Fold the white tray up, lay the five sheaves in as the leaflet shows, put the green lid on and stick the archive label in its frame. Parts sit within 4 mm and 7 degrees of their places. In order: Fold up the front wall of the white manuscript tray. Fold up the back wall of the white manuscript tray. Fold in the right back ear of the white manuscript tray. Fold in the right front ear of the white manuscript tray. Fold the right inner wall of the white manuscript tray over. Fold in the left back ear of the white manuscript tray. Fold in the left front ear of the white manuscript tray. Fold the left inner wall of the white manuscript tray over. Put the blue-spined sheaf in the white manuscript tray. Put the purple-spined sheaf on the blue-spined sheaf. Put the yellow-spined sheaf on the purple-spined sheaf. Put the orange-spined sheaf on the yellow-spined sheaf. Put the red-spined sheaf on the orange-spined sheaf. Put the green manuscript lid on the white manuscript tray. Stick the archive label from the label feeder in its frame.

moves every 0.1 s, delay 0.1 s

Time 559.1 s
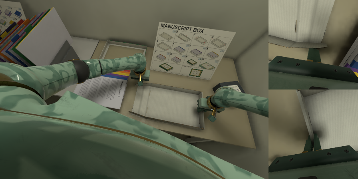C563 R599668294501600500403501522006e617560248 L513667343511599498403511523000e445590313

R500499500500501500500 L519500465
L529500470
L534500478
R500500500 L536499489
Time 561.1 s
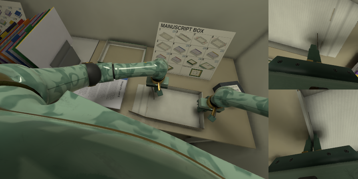C563 R599668294501600499403501523006e617560248 L532655324511599499403511522000e455591311

L465501462
L465501461
L466501462
L465502461
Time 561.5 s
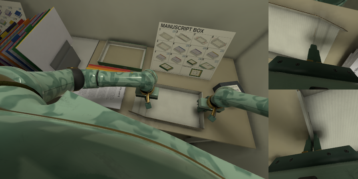C563 R599668294501600499403501523006e617560249 L518655308511599499403511522000e440595308

L465501461
L466501462
L468503464
L481512476
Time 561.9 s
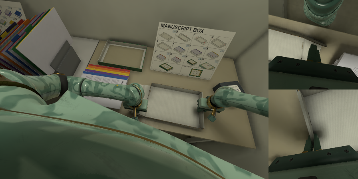C563 R599668294501600499403501523006e617560249 L503656292511599499403511522000e426596302

L495521487
L503525495
L503523500
L502515513
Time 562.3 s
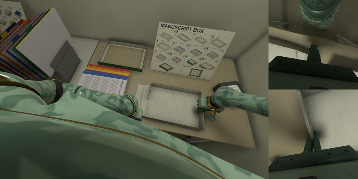C563 R599668294501600499403501523006e617560249 L499664286510599498403511522000e422598297

L504505525
L509500532
L515499532
L525499529e524497514
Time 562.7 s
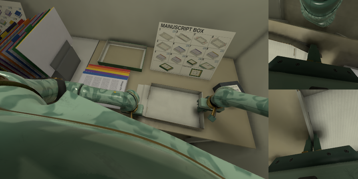C563 R599668294501600499403501523006e617560249 L501668294510599498403511522000e425598299

L532499523e532499512
L538499514
R500500499500499500500 L539499505
L537499495
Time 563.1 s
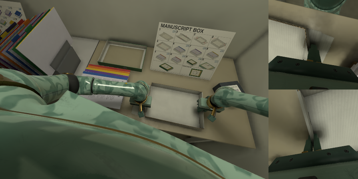C563 R599668294501600499403501524006e617560249 L514668304510599498403510522000e438598304

L533499487
L527499479
R500499500 L522499475
L514500475
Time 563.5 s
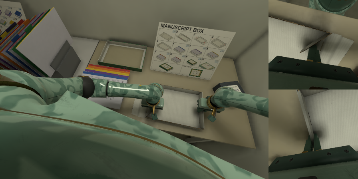C563 R599668294501600499403501523006e617561249 L528667299510599498403510522000e451600301

L509499476
L504499482
L502499488
hold
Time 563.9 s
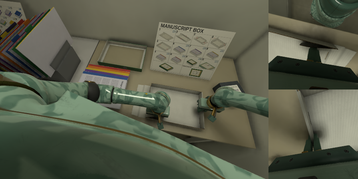C563 R599668294501600499403501523006e617560249 L533667290510599498403511522000e456602297

L499500498
hold
hold
hold
L499499502
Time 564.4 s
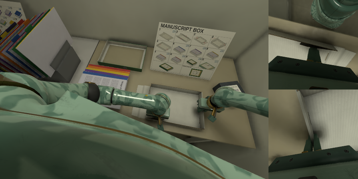C563 R599668294501600499403501522006e617560249 L533667288511599498403511522000e456602296

L496492514
R500499500500501500500 L492483526
L489473527
R499500500 L486469523e484488522
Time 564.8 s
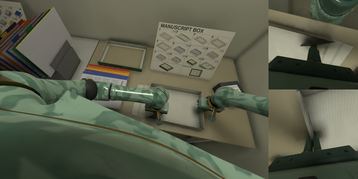C563 R599668294501600499403501523006e617560249 L531662296511599498403511522000e453601299

L478476520499500498500
L468486521498500495500
L462492522498500494500
L461493522499500494500
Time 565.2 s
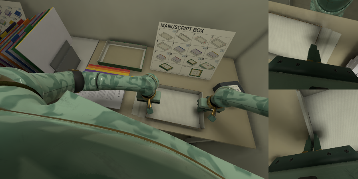C563 R599668294501600499403501523006e617560249 L520653305516599497404516522000e442596307

L462493521499500494500
L465494520499500495500
L477496513499500497500
hold
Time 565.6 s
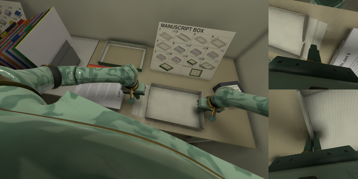C563 R599668294501600499403501523006e617560249 L505651314523597495405524522000e422590308

hold
hold
hold
hold
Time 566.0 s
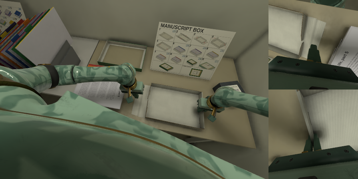C563 R599668294501600499403501523006e617560249 L504650314524597495405524522000e419589308

R500499499501500503500 L497494504499500495500
R501499499502500507500 L494488508498500490500
R501498500502500509500 L492485510497500488500
R500498500502500508500 L492486511497500488500
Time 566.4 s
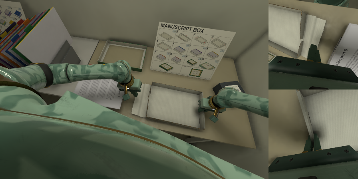C563 R599668294495600501403495523006e618561247 L503647316532594493408533521000e415587308

R501499500502500508500 L492486511497500488500
R501499499502500508500 L493487510497500488500
R501498499502500509500 L495491506497500487500
R501498500503500510500 L497498502498500488500
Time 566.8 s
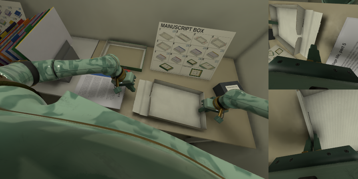C563 R599668294483599503404483523006e620562242 L500642321548587489415550519000e406582306

L500511500499500492500
L505521499
L513520497
L517514496
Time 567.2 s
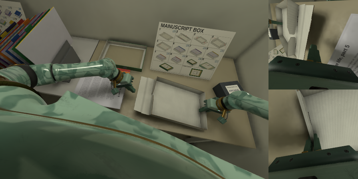C563 R600667294476597506406476522006e621563239 L501647321556582487421558518000e404583303

R500500499499500499500 L514507497500499501500
R500500499499500497500 L508502498
R499499500499500495500 L505500498501500501500
R498499501499500495500e498494509 L505500498501500501500
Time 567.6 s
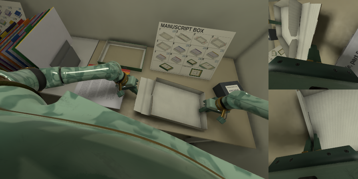C563 R600667294480598505405479523006e621563240 L506650319556582487420557518000e409587303

R497500500499500496500 L506502498500500503500
R498500500499500495500 L506503498501500505500
R498500500499500495500 L506504498501500506500
R497500501499500495500 L506504498501500506500
